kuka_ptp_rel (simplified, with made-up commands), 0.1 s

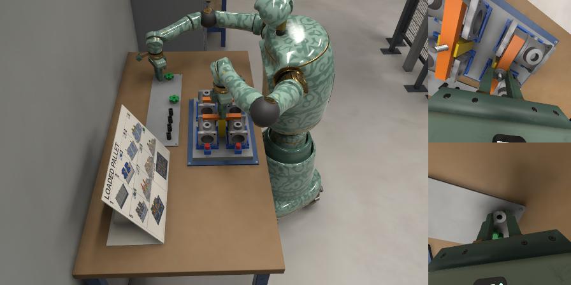R joints 106 21 -104 54 -111 97 -27, 665 -198 14, 0 -1 -100, 50 -87 1, 27. L joints 145 60 -115 137 143 -100 117, 367 232 139, -1 -1 -100, -25 97 0, 27. Torso joints 213. Base. Camera 439 1333 1104, -3 -70 -72, -100 3 0

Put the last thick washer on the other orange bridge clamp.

R: PTP_REL {A1 -0.02, A2 -0.03, A3 0.00, A4 -0.07, A5 0.01, A6 -0.01, A7 -0.04}
R: GRIP(0.0)
L: GRIP(0.0)
